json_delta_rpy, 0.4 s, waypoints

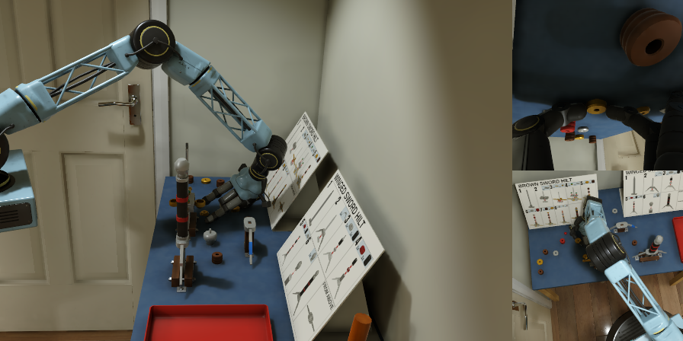R 782 94 8, -21 49 -85, -97 -24 10, 29, tips 0 -29 157, 30 121 161, 0 23 160, -30 121 160. Camera 113 -1361 791, 42 82 -37, 90 -44 4

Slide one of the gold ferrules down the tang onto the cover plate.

{"arm": {"position": {"x": -1.0, "y": 0.6, "z": 4.7}, "rotation": {"roll": 0.0, "pitch": 0.2, "yaw": 0.0}, "grip": 0.08, "thumb": {"thumb_x": 0.0, "thumb_y": 3.5, "thumb_z": 0.1}, "index": {"index_x": 0.0, "index_y": -8.9, "index_z": 6.6}, "middle": {"middle_x": 0.0, "middle_y": -4.1, "middle_z": -1.1}, "ring": {"ring_x": 0.0, "ring_y": -10.2, "ring_z": 7.8}}}
